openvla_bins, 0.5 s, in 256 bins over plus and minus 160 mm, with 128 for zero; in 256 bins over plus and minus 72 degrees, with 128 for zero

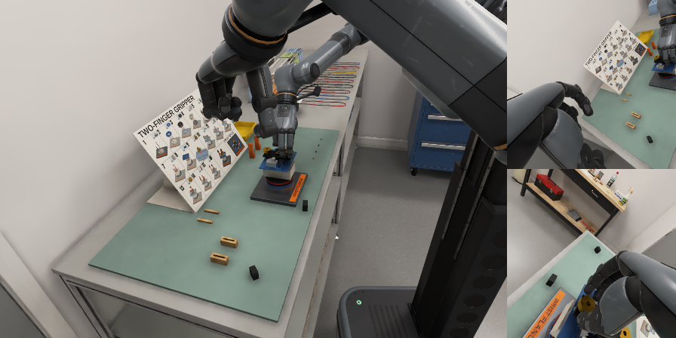R 107 -57 970, 8 86 50, -29 50 -81, 26, tips 16 25 124, 25 68 124, 6 68 124, -13 40 66. L -13 -56 443, 9 83 56, 65 38 -66, 32, tips 17 -13 109, 27 -79 110, 6 -44 75, -13 -40 67. Base. Camera 660, -9 -83 -55

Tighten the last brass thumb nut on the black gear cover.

128 128 128 127 127 127 50 128 126 128 128 128 128 128 123 128 128 128 128 128 128 128 128 128 128 84 128 128 128 128 128 128 128 128 128 128 128 128 128 128 128
